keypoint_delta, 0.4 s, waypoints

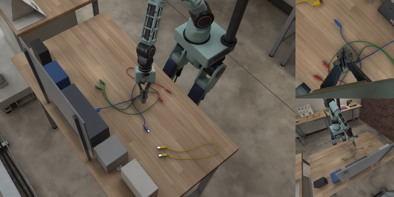R 15 1365 853, -2 93 -35, -99 -7 -12, 0. Base. Camera 1451, 2 85 53, 100 -3 0

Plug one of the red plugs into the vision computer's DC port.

R525496530555496508508496481 B500500500
